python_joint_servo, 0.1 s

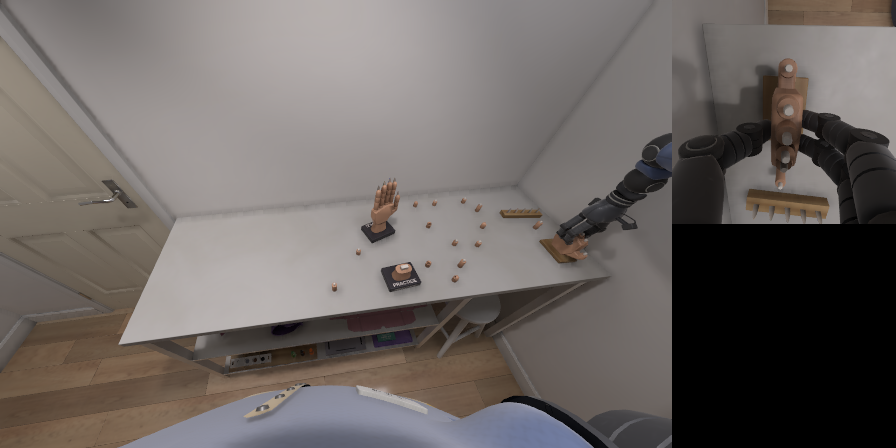R joints 104 69 -127 65 -70 14 -11, 692 -875 942, 0 0 -100, -12 99 0, 22, tips 0 -22 176, 15 23 178, -15 23 178. Torso joints 794. Base. Camera 135 -8 1608, 67 3 -75, 4 -100 -1
arm.servo_j([1.823, 1.209, -2.219, 1.136, -1.230, 0.242, -0.184])
arm.gripper.move(0.022)
arm.move_thumb(0.000, -0.022, 0.176)
arm.move_index(0.015, 0.023, 0.178)
arm.move_middle(-0.015, 0.023, 0.178)
torso.move(0.794)
base.move(0.000, 0.000, 0.000)

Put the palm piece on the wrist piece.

arm.servo_j([1.831, 1.211, -2.218, 1.138, -1.239, 0.239, -0.186])
arm.gripper.move(0.007)
arm.move_thumb(0.000, -0.011, 0.172)
arm.move_index(0.015, 0.014, 0.175)
arm.move_middle(-0.015, 0.015, 0.175)
